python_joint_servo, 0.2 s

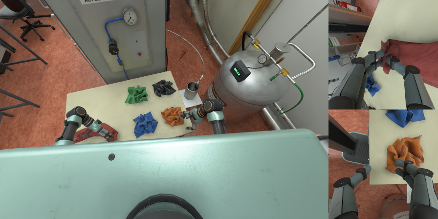R joints -15 5 113 30 -99 -10, 321 -155 892, -4 42 -90, 96 25 7, 55, tips 0 -36 145, 12 35 147, -12 36 147. L joints -3 31 72 58 -102 -139, 283 354 828, -39 -49 -78, 49 61 -63, 0, tips 0 12 145, 12 -5 147, -12 -5 147. Torso joints 857. Base. Head -4 66. Camera 111 -3 1595, 41 -3 -91, -7 -100 0
right.servo_j([-0.268, 0.079, 1.978, 0.523, -1.726, -0.175])
right.gripper.move(0.055)
right.move_thumb(0.000, -0.036, 0.145)
right.move_index(0.012, 0.035, 0.147)
right.move_middle(-0.012, 0.036, 0.147)
left.servo_j([-0.044, 0.543, 1.261, 1.010, -1.781, -2.434])
left.gripper.move(0.000)
left.move_thumb(0.000, 0.012, 0.145)
left.move_index(0.012, -0.005, 0.147)
left.move_middle(-0.012, -0.005, 0.147)
torso.move(0.857)
base.move(0.000, 0.000, 0.000)
head.move(-0.068, 1.151)

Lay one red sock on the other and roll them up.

right.servo_j([-0.268, 0.080, 1.978, 0.524, -1.726, -0.175])
right.move_index(0.012, 0.036, 0.147)
right.move_middle(-0.012, 0.035, 0.147)
left.servo_j([0.109, 0.516, 0.997, 0.978, -1.848, -2.572])
left.move_thumb(0.000, -0.013, 0.132)
left.move_index(0.012, 0.015, 0.136)
left.move_middle(-0.012, 0.015, 0.137)
